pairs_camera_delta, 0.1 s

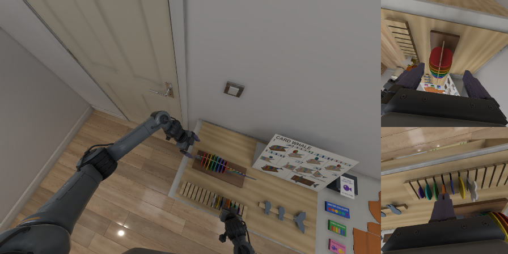R 203 453 816, 10 16 98, -93 -33 14, 3. L 19 118 843, 49 52 70, 38 -85 37, 94. Base. Camera 1041, 0 -39 -92

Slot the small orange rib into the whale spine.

R: position x=+6 y=-32 z=-16 grip=-3 | L: position x=+0 y=+0 z=+0 | base forward=+0 left=+0 turn_left=+0.0
